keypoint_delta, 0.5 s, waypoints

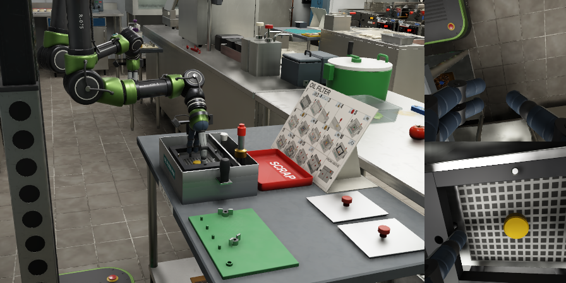R -28 558 1435, 5 99 -13, -30 14 94, 112, tips 0 -41 154, 12 88 140, -12 88 140. L -330 495 2059, 0 100 0, -5 0 100, 22, tips 0 20 146, 12 -19 146, -12 -19 146. Base. Camera 650, 1 33 94, 100 -2 0

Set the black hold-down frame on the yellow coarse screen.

R500522499504499489496501515t500430465i500527475m500527475 L499500500501500495500500504t500500500i500500500m500499500 B500500500
